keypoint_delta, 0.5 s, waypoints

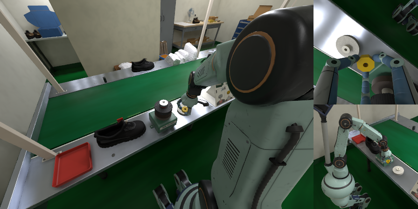R 183 498 456, -1 98 19, -83 10 -55, 36, tips 0 -26 146, 23 13 146, -22 13 146. Base. Camera 618, 0 70 71, 100 0 0

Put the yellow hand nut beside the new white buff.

R514581523493509436506498477t500514495i483490492m519490491 B500500500
